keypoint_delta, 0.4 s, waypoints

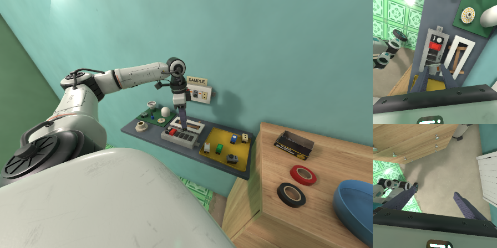R 503 278 -363, 0 100 0, 60 0 -80, 128. L -11 373 491, 11 99 1, 0 -1 100, 39. Base. Head 53 38. Camera 1342, 0 62 79, 100 0 0

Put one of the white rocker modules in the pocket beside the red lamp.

R500500500 L458523501524497486483502514 B500500500 E500500
